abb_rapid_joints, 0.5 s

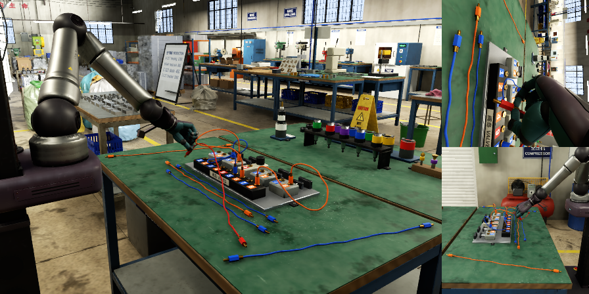R joints -65 47 -51 120 -21 -26 3, 546 141 125, 47 -43 -77, 67 74 0, 0, tips 17 37 106, 20 54 108, 6 46 62, -10 43 55, -22 42 50. Torso joints 722. Base. Camera -91 -1014 510, 53 80 -27, 84 -55 0
MoveAbsJ [-65.5,47.4,-51.1,120.3,-20.7,-25.7,3.2], vmax, fine, tool0;
g_MoveTo 0.0;
Set_thumb [17.0,37.2,106.2];
Set_index [19.7,54.0,107.7];
Set_middle [6.1,45.9,62.0];
Set_ring [-10.1,43.2,55.2];
Set_little [-21.9,42.5,50.1];
Set_torso [721.7];
Set_base [0.0,0.0,0.0];

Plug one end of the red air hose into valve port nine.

MoveAbsJ [-62.2,62.6,-60.0,122.4,-14.8,-55.1,-12.3], vmax, fine, tool0;
Set_thumb [18.9,49.0,99.5];
Set_index [21.1,42.8,100.9];
Set_middle [6.1,45.1,61.4];
Set_ring [-10.2,43.4,55.0];
Set_little [-21.7,42.4,50.4];
Set_base [0.0,-0.1,0.0];
